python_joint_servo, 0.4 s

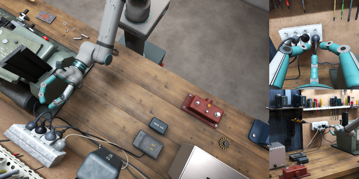R joints 80 -29 83 69 16 -36 113, 41 -731 249, 2 -100 2, -80 -2 -60, 34, tips 0 -22 179, 25 14 179, -26 16 180. Camera 394 -645 867, -14 23 -96, 85 53 0
arm.servo_j([1.389, -0.498, 1.456, 1.209, 0.280, -0.632, 1.980])
arm.gripper.move(0.034)
arm.move_thumb(0.000, -0.022, 0.179)
arm.move_index(0.025, 0.014, 0.179)
arm.move_middle(-0.026, 0.016, 0.180)

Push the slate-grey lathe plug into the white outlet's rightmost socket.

arm.servo_j([1.351, -0.681, 1.423, 1.393, 0.357, -0.609, 1.912])
arm.move_middle(-0.025, 0.014, 0.179)
